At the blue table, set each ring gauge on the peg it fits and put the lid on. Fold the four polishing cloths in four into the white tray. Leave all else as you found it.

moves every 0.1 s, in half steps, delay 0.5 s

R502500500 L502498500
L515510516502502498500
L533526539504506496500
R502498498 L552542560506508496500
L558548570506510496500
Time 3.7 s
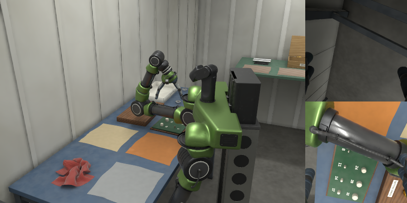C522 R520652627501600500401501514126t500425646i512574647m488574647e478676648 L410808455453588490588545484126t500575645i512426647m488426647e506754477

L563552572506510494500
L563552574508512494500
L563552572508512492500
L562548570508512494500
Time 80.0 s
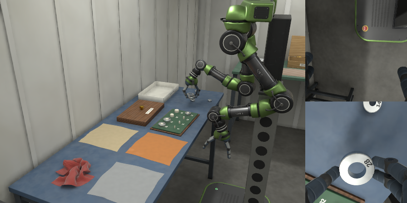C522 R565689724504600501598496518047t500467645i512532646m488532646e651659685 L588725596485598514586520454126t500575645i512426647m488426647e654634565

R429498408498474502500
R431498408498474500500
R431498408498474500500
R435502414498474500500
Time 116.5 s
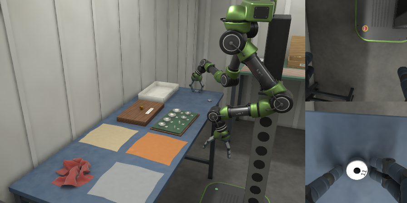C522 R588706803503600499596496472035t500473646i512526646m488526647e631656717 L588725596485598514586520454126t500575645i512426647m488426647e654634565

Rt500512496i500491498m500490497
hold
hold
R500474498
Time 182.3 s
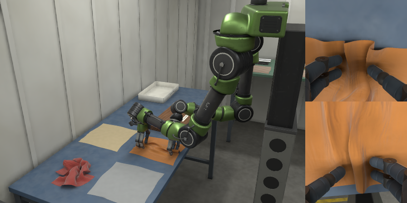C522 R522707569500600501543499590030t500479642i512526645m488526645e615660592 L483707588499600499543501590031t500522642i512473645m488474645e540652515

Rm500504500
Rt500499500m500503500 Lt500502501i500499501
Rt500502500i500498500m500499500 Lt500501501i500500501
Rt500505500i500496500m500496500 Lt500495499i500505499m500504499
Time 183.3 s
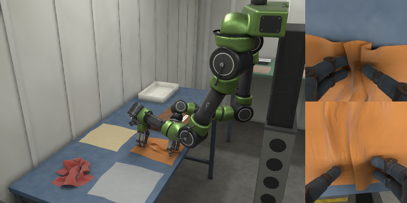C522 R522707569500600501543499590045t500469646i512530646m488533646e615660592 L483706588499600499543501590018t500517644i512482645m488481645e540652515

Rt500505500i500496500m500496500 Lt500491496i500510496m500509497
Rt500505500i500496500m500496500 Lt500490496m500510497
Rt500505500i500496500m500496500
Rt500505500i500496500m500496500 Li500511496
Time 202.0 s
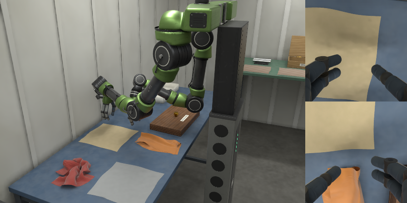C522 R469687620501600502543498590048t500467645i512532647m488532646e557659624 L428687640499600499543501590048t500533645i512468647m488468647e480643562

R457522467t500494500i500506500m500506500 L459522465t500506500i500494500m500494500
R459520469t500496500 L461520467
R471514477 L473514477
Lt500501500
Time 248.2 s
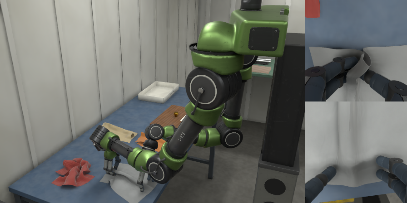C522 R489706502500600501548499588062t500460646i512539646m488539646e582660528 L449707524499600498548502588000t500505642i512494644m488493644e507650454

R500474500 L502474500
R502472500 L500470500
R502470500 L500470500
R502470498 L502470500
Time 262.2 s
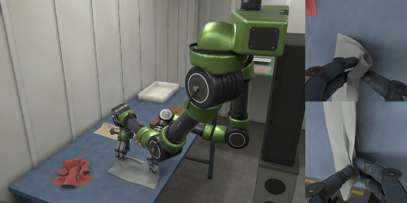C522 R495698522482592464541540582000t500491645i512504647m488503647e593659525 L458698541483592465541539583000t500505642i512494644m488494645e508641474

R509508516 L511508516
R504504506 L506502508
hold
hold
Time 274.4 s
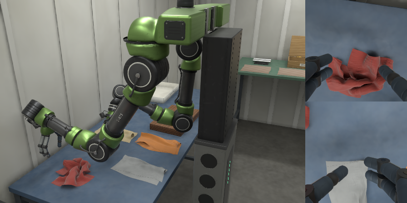C522 R447682558501600501545498589021t500481644i512519646m488519645e534660566 L378679531500600499539501592070t500544646i512456647m488457647e448646483

R466508435t500501502i500496501m500497501 L508520498t500495500i500509500m500505500
R466508435500502500500t500502499i500498499m500498499 L508520500t500495500i500505500m500505500
R468508435500502502500t500508497i500494498m500494498 L508518500t500495500i500505500m500509500
R468508439t500504500i500496500m500496500 L508518500t500495500i500506500m500505500
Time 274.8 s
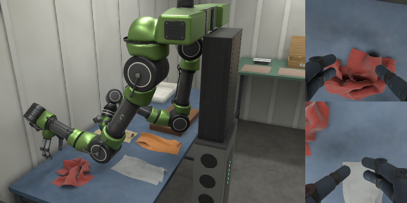C522 R441683547501600502546498589014t500485644i512516646m488516646e529659565 L380683531500600499539501592059t500538646i512462647m488462647e450647483

R470510443t500503501i500496501m500497501 L508520498t500495500m500506500
R472512451t500502502i500497501m500497501 L508520498t500495500i500506500m500506500
R476516457t500504500i500495500m500495500 L508520498500500502500t500495500i500506500
R481520467t500504500m500495500 L508520500t500495500i500506500m500506500
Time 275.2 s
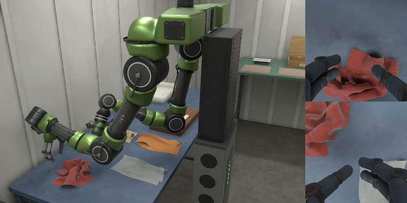C522 R434685536501600502547498588008t500487645i512512646m488513646e523658563 L381687531500600499539501592047t500532646i512469647m488467647e452648482

R483524475t500505498i500495498m500496498 L508520500t500495500i500506500m500506500
R485526478t500512495i500490496m500491496 L510518500t500495500i500506500m500506500
R485524480t500518490i500485493m500486493 L510518500t500495500i500506500m500506500
R487524480t500512494i500489495m500491496 L508520500t500495500i500506500m500506500
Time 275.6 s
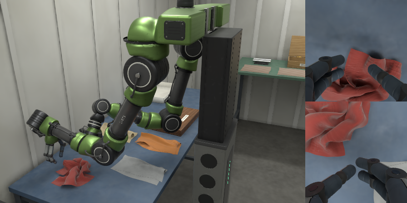C522 R429687526501600502548498588000t500492646i512507647m488509647e517657560 L382690530500600499539501592034t500526646i512475647m488475647e453649482

R487526480500502500500t500504498i500496498m500497499 L508520500t500495500i500506500m500506500
R487526480t500499501i500499500m500501501 L508520500t500495500i500506500m500506500
R487524482 L508518500t500495500i500506500m500506500
R492516488i500499500 L506512500t500495500i500506500m500506500
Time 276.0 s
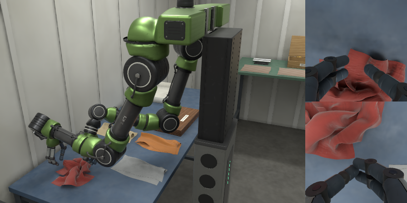C522 R425691521501600502548498588000t500497644i512503646m488504645e514656558 L383694530499600499539501592022t500520646i512482647m488482647e455650481

Ri500499500 Lt500495500i500506500m500506500
Rt500501499 Lt500495500i500505500m500505500
Ri500499499 Lt500495500
Lt500496498i500504498m500504498
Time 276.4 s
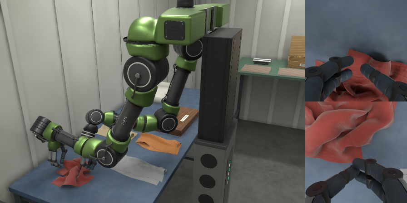C522 R422696518501600502548498588000t500496645i512503646m488504646e512655557 L384698530499600499539501592009t500515646i512488647m488488647e456651480

Rm500499499 Lt500490495i500509496m500509496
Rt500502499i500498499m500498499 Lt500486492i500512494m500512494
Rt500503499 Lt500484491i500513493m500513493
R504498502 Lt500491496i500507497m500507497
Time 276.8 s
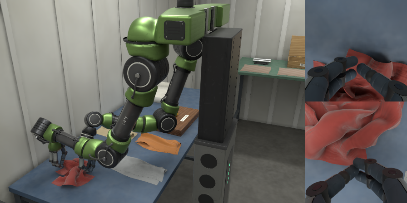C522 R421698517501600502548498588000t500496645i512504647m488505646e511655556 L384699530499600499539501592000t500509646i512495647m488495647e457651480

Lt500498500i500502499m500502499
Lt500501501i500500501m500500501
Li500499500
Rt500501499 Lm500500499
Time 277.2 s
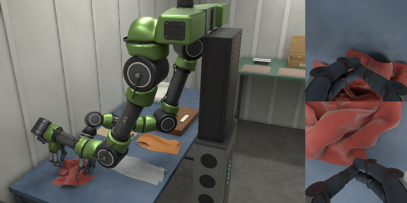C522 R421698517501600502548498588000t500496645i512504646m488504646e511655556 L384699530499600499539501592000t500504643i512499645m488499645e457651480

Lm500501499
Li500501499
R502500502
R500506502 L504504500
R500516504t500503500 L504514500
R498524504 L504522500t500499500i500502500
R498528504 L502524500
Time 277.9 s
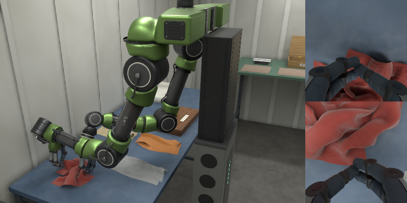C522 R422697517501600502548498588000t500496644i512504646m488504646e511655556 L384699530499600499539501592000t500505644i512497646m488497646e457651480

R498526504t500501500m500499500 L502522500
R498524504i500499500 L502520500
R500520502t500500499m500499500 L504516500
R500516502 L504514500
R502514502 L504510500
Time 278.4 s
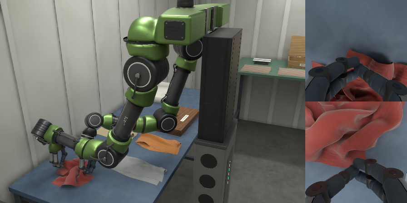C522 R421700517501600502548498588000t500496645i512504646m488504646e511655557 L384701530499600499539501592000t500505644i512497646m488497646e457651480

R502510502t500504499i500496499m500497499 L502508500
R502506500t500511495i500490496m500492496 L502506500
Rt500518490i500485492m500486493 Lt500494497i500506497m500506497
Rt500519489i500484491m500485492 Lt500487493i500512494m500512494
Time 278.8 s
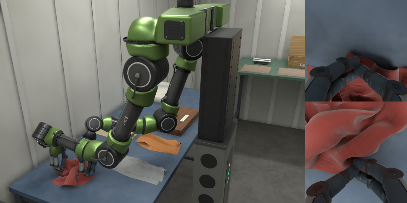C522 R420704518501600502548498588000t500496645i512504647m488505646e511655557 L384705530499600499539501592000t500505645i512497646m488497646e457651480

Lt500482489i500516492m500516492
Lt500483490
hold
Li500513493
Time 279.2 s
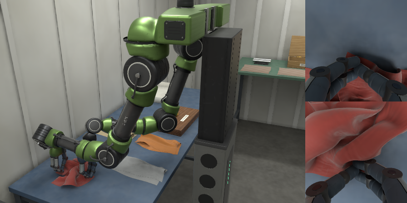C522 R420706518501600502548498588000t500496645i512503647m488504646e511655557 L384706530499600499539501592000t500505645i512497646m488497646e458651480

hold
hold
hold
R502500502 L502502500
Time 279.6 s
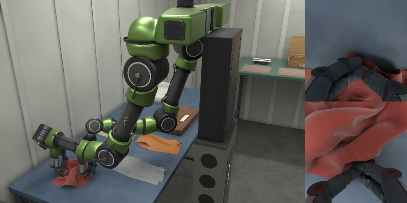C522 R420707518501600502548498588000t500499643i512502646m488502645e511655557 L384707530499600499539501592000t500503643i512500645m488500645e457651480

R504502502 L498502498
R508502506 L490502494
R512500508 L480502491
R516500511 L472502487
R516500511 L466502487
R516500513 L466502487
R518500513 L463502485
R518500513 L463502485
R518500511 L463502485
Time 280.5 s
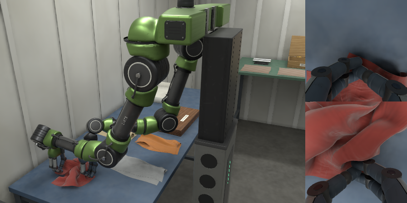C522 R422707519501600502548498588000t500499643i512501646m488502645e512655557 L382707529499600499539501592000t500503643i512500645m488500645e456651480

R516500511 L465502485
R516500513 L465502485
R516500513 L465502485
R518500513 L463502485
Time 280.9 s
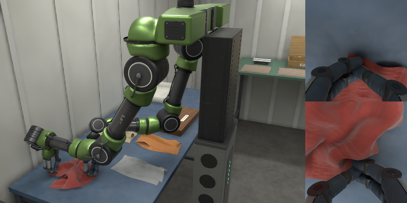C522 R424707521501600501548498588000t500499643i512501645m488502645e515656558 L375707527499600499539501592000t500503643i512500645m488500645e451648481

R518500511 L463502485
R518500511 L465502485
L478502489
L490502494
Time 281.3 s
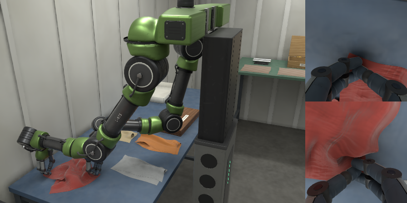C522 R427707523501600501548498588000t500499643i512501645m488502645e518657560 L369707524499600499539501592000t500503643i512500645m488500645e445645481

hold
hold
hold
hold
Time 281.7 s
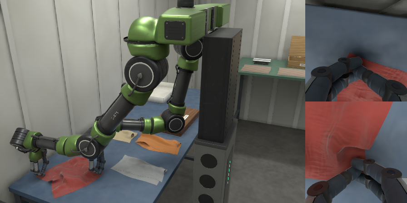C522 R430707525501600501548498588000t500499643i512501645m488502645e521658561 L363707522499600499539501592000t500503643i512500645m488500645e439641481

hold
R500502500
hold
hold
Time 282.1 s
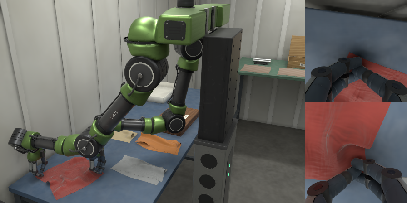C522 R430707525501600502548498588000t500499643i512501645m488502645e522658561 L362707522499600499539501592000t500503643i512500645m488500645e438640481

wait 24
R510502512
R517502521
R523502531
R525502533i500486493
R525502533
R523502533
R517502531
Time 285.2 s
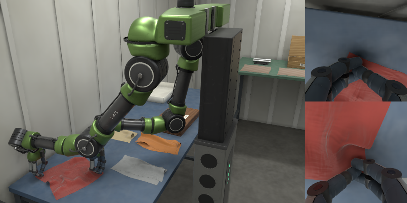C522 R431707526501600502548498588000t500499643i512501645m488502645e522658561 L362707522499600499539501592000t500503643i512500645m488501645e438640481

R515502529
R511502530
R511502530
R509502530
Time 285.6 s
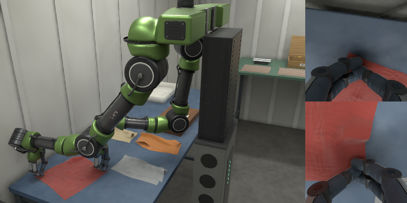C522 R434707531501600501548499588000t500499643i512501645m488502645e526659563 L362707522499600499539501592000t500503643i512500645m488500645e438640481

R507502528
hold
R504502510
hold
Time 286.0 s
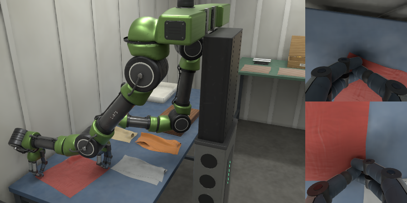C522 R436707536501600501548499588000t500499643i512501645m488502645e529659564 L362707522499600499539501592000t500503643i512500645m488500645e438640481

hold
hold
hold
hold
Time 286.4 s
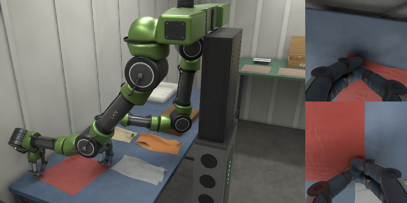C522 R437707540501600501548499588000t500499643i512501645m488502645e531659564 L362707522499600499539501592000t500503643i512500645m488500645e438640481

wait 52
R502502502500496500500 L504502490498496500500
R502502502500494500500 L507502482498492500500
R502502500500492500500 L511502472500490500500
R502502500500492500500 L513502470500488500500
R502502500500492500500 L513502470500488500500
R502502500500492500500 L511502472500490500500
L509502480500492500500
hold
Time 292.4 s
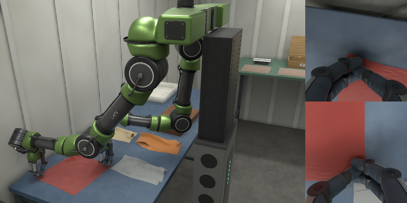C522 R438707541501600501547498588000t500499643i512501645m488502645e531659564 L362707521499600499537502593000t500503643i512500645m488500645e439641481

hold
hold
hold
R502490500 L502492498
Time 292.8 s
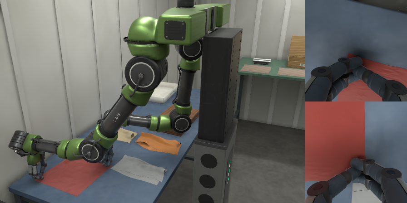C522 R438707541500600501543499590000t500499643i512501645m488502645e530659564 L364707516499600499531501595000t500503643i512500645m488501645e442644478

R502480500 L502480498
R500472498 L502472500
R500470496t500516491 L504470504t500485492
R498476492t500510494i500492495m500492496 L508476510500502500500t500491495i500507496m500507496
R494482488t500500499i500500499m500500499 L512482514500504500500t500500499i500498500m500498500
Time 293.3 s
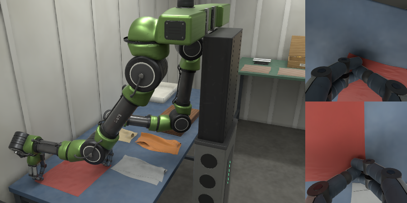C522 R438707541501600501542499591000t500499643i512501645m488502645e530659564 L364707514499600499529501596000t500503643i512500645m488501645e443645477

R489488484t500485502i500513501m500513501 L515486518t500512502i500486501m500486501
R487490482t500491502i500507501m500506501 L517490519500504500500t500507502i500492501m500491501
R487492480t500485502i500514501m500513502 L517492519500504500500t500514503i500485502m500485502
R487494478500502500500t500494501i500506501m500505501 L517492521500504500500t500506501i500494501m500494501
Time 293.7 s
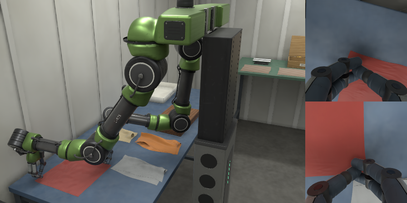C522 R437703540501600501542498591000t500499643i512501646m488502645e530659564 L364703514499600499529501596000t500503643i512500645m488500645e444645477

R489494478t500488500i500512500m500512500 L517494519500504500500t500511500i500489500m500489500
R487494480t500496500i500504500m500504500 L517494521500504500500t500503500i500496500m500497500
R487492480t500491500i500510500m500510500 L517494521500504500500t500509500i500490500m500490500
R487494480t500497500i500504500m500504500 L517492521500504500500t500504500i500496500m500496500
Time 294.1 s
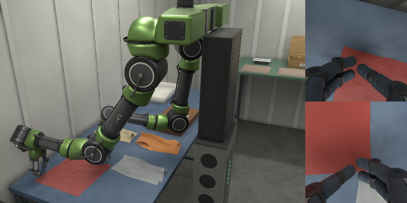C522 R435701538501600502542498591003t500489645i512509646m488510646e527659564 L366701517499600499531501595003t500511644i512491646m488491646e445645478

R487494480t500491500i500509500m500509500 L517492519500504500500t500509500i500491500m500490500
R487494480t500497500i500503500m500503500 L517492519500504500500t500504500i500496500m500496500
R487492480t500492500i500509500m500509500 L517494521500504500500t500509500i500491500m500491500
R487492480t500497500i500503500m500503500 L517494521500504500500t500504500i500496500m500496500
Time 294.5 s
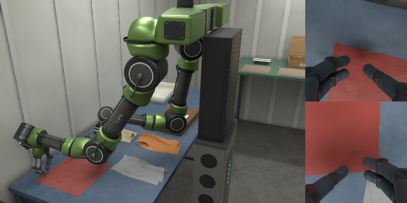C522 R433700534501600502542498591022t500479645i512519647m488519647e524659563 L369700521499600499533502594021t500520645i512482647m488482646e446646479

R487492480t500491500i500509500m500509500 L517494521500504500500t500508500i500491500m500492500
R487494478t500497500i500503500m500503500 L519492519500504500500t500503500i500496500m500496500
R487494480t500491500i500509500m500509500 L519492521500504500500t500508500i500492500m500492500
R487494480500502500500t500497500i500503500m500503500 L519492521500504500500t500504500i500497500m500496500
